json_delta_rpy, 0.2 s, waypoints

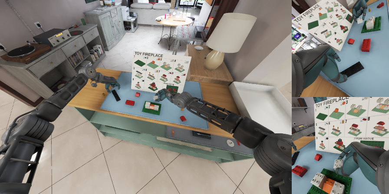R 684 32 57, -5 67 -74, 100 7 -1, 13, tips 14 26 124, 20 66 125, 6 44 69, -10 40 62. L 684 361 67, 0 -1 -100, -70 72 -1, 35, tips 15 -12 124, 15 -81 125, 7 -43 75, -10 -40 66. Base. Camera 234 16 618, 61 13 -78, 21 -98 0

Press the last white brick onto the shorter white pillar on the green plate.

{"right": {"position": {"x": -31.7, "y": -7.8, "z": 7.5}, "rotation": {"roll": -0.2, "pitch": 0.5, "yaw": -3.5}, "grip": 0.00, "thumb": {"thumb_x": 5.7, "thumb_y": 29.8, "thumb_z": -10.9}, "index": {"index_x": -0.1, "index_y": -29.7, "index_z": -12.3}, "middle": {"middle_x": 0.0, "middle_y": 0.0, "middle_z": -2.4}, "ring": {"ring_x": 0.0, "ring_y": 0.0, "ring_z": -1.6}}, "left": {"position": {"x": -0.2, "y": 0.1, "z": -0.5}, "thumb": {"thumb_x": 0.6, "thumb_y": 0.7, "thumb_z": -0.2}, "index": {"index_x": 0.3, "index_y": -0.5, "index_z": -0.1}, "middle": {"middle_x": 0.0, "middle_y": 0.0, "middle_z": 0.1}, "ring": {"ring_x": 0.0, "ring_y": 0.0, "ring_z": 0.1}}, "base": {"forward": -0.2, "left": 0.0, "turn_left": 0.0}}
